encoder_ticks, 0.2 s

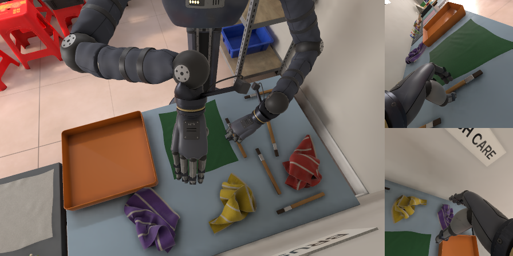R joints 82 18 -73 90 47 -90 66, 611 -14 323, 0 0 -100, 100 0 0, 96, tips 15 -12 123, 21 106 124, 4 106 125, -13 107 122, -28 104 102. L joints 8 34 -29 108 56 -66 -39, 412 135 32, 0 0 -100, -36 93 0, 31, tips 15 -24 124, 24 -70 126, 7 -70 125, -10 -40 66, -22 -39 60. Torso joints 765. Base. Camera 797 -7 847, -45 -4 -89, -3 100 -3
2976,2248,1218,3077,2585,1020,2800,96,15,-12,123,21,106,124,4,106,125,-13,107,122,-28,104,102,2136,2436,1716,3273,2685,1300,1608,31,15,-24,124,24,-70,126,7,-70,125,-10,-40,66,-22,-39,60,765,0,0,2048

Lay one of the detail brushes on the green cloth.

2976,2248,1218,3077,2585,1020,2800,96,15,-12,123,21,106,124,4,106,125,-13,107,122,-28,104,102,2138,2431,1710,3263,2677,1302,1606,31,15,-23,124,24,-70,126,7,-69,125,-10,-40,66,-21,-39,60,765,0,0,2048
